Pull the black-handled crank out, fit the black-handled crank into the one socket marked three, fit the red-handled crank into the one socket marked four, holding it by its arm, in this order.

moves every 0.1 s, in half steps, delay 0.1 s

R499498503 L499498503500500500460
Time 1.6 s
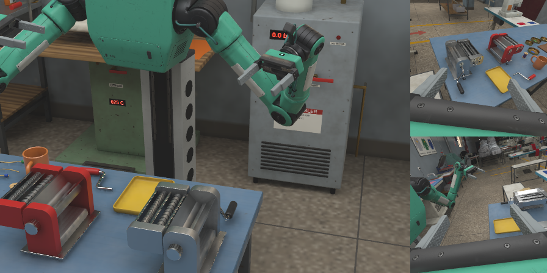C527 R388618635597518483482505402110e322675708 L535642605431538438434505575110e570696695

L491508500499502494460
L479524494497506484460
L465544488496508473462
L452560483495512462500
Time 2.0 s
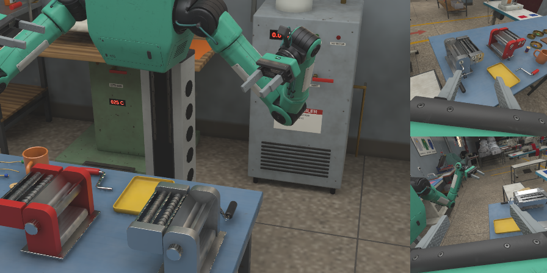C527 R388618635597518483482505402110e322675708 L532646604433543439437511577050e571695695

L443572479494514456500
L439580476493516450500
L439582474492516448500
L439582474492516448500
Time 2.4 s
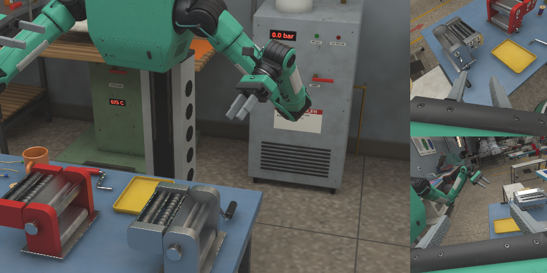C527 R388618635597518483482505402110e322675708 L519663598445562444455534582041e575692695

L439582474492516448500
L438580473492516448500
L439578472492516448500e513452422
L440578474492518448500e494466414
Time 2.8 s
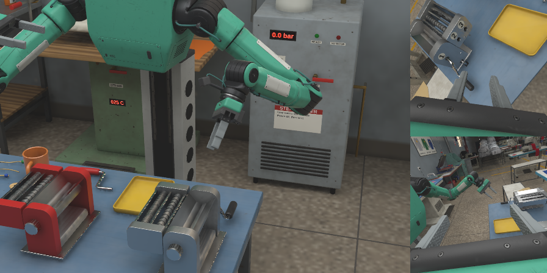C527 R388618635597518483482505402110e322675708 L505682592466577445483552584041e581682685

L446572475494516452500e475486417
L453562476495512458500e459506426
L460548482495510467500e455518444
L470534488495508476500e462520463
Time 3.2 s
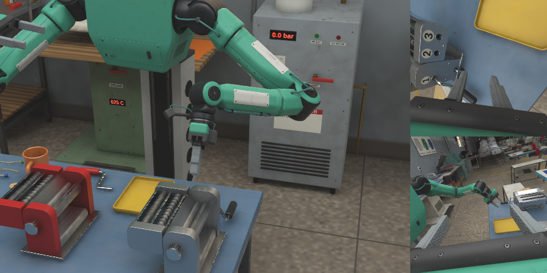C527 R388618635597518483482505402110e322675708 L494698586488582444511557581041e576678668

L484518494497506486500e475514481
R500498504 L494504501e489508492
hold
hold
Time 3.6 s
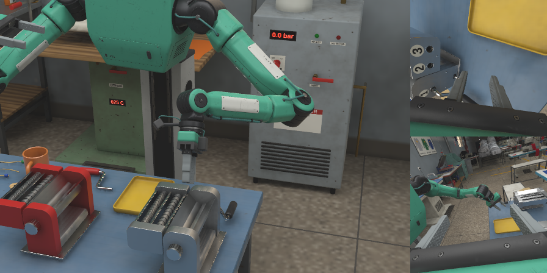C527 R388618636597518483482505402110e322675708 L491702584494582443519557580041e571681663

hold
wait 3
L500496504
hold
hold
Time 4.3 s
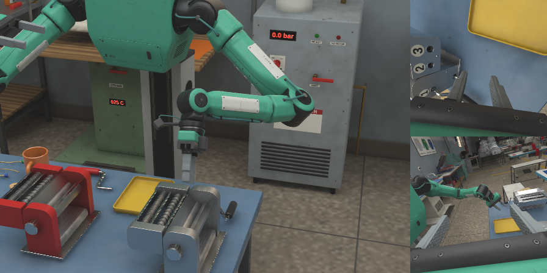C527 R388618635597518483482505402110e322675708 L491702585494582443519557580041e571681663

L500498500498498501500
L506496495496490506500
L512494488495480512500
L517494480493470517500
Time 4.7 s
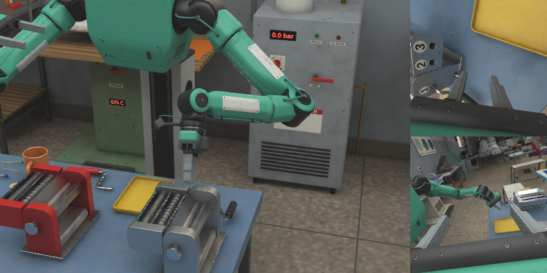C527 R388618635597518483482505402110e322675708 L492701583494581441513559580041e571682664

L522492476491462522500
L526490472488454526500
L529490468485450529500e463546520
L529490468486448531500e467538514
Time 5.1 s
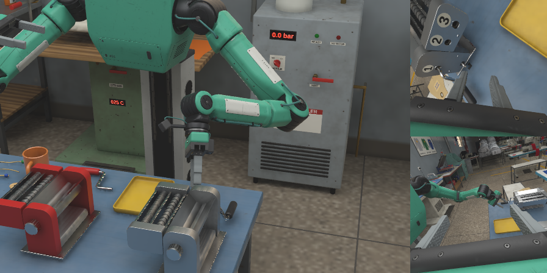C527 R388618635597518483482505402110e322675708 L497700577499576435477564574041e568687667

L532490469486448531500e505486487
L531488467485448529500e543434461
L532488469485450529500e548416452
L528490475488456526500e534426456
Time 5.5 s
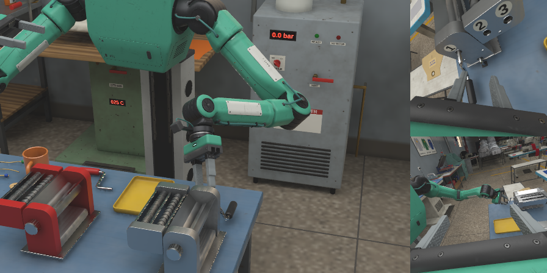C527 R388618635597518483482505402110e322675708 L504698569509569429437559549041e569685665

L523492480491462522500e518444464
L516492483493472517500e507464474
L511494490495480512500e501482484
L505496497496490506500e498494492
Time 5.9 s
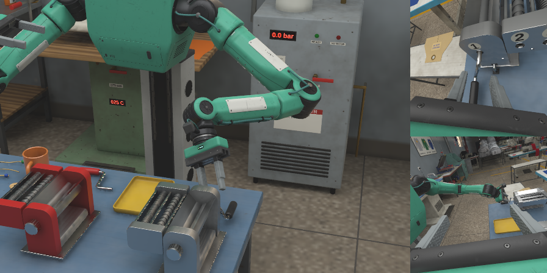C527 R388618635597518483482505402110e322675708 L509697564518567428418551527041e574672658

hold
hold
L499498503500500500500
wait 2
L497498504
hold
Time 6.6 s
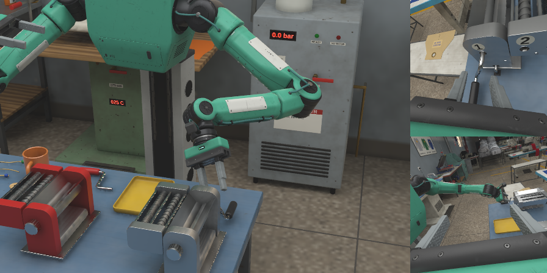C527 R388618635597518483482505402110e322675708 L509697564519567428416549524041e574671657

hold
hold
L503506492500500500490e499490489
L506516479499500498500e499484485
L509522473e497486484
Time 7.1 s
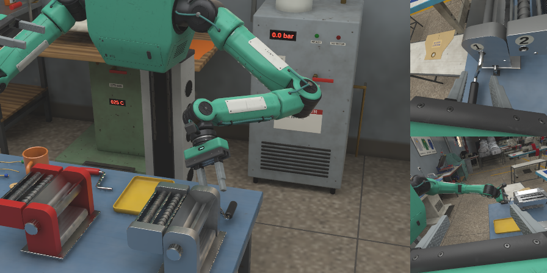C527 R388618636597518483482505402110e322675708 L509698563519567428416549524031e575670656

L509524473e497486484
L506520477e495490485
L503514483e494496487
L503508492
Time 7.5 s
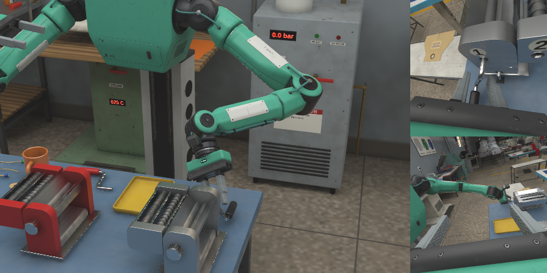C527 R388618635597518483482505402110e322675708 L511703557519566428417550523031e574666653

hold
hold
L500496504499500498470
hold
